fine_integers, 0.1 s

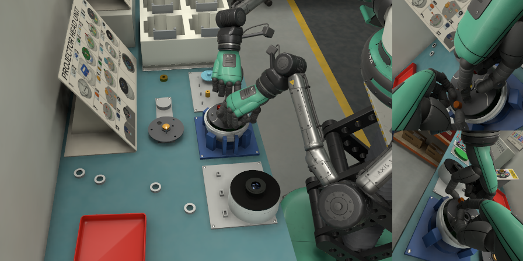R 443 -48 884, 0 11 -99, 3 99 11, 0, tips 33 78 95, 29 112 121, 5 40 63, -10 37 59, -22 38 54. L 429 40 881, 1 1 -100, -99 -12 -1, 10, tips 17 -29 107, 17 -66 107, 6 -43 74, -10 -40 66, -22 -39 59. Base. Camera 502 860 1672, 3 -71 -71, -100 -4 0
44278,-4846,88362,-415,-31363,-1682,0,3315,7833,9457,2930,11232,12071,530,4031,6349,-981,3740,5888,-2211,3753,5436,42852,4006,88129,-23460,20733,-34,1034,1731,-2932,10662,1735,-6617,10749,611,-4314,7371,-1008,-4045,6552,-2166,-3918,5906,0,0,0

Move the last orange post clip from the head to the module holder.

44275,-4922,87149,-453,-31400,-813,0,3370,7752,9467,2607,10207,12367,529,4033,6340,-988,3745,5882,-2187,3762,5485,43057,4094,88127,-23471,20739,-47,1039,1727,-2940,10661,1709,-6541,10788,631,-4314,7372,-1015,-4044,6540,-2085,-3931,5851,1,-4,0
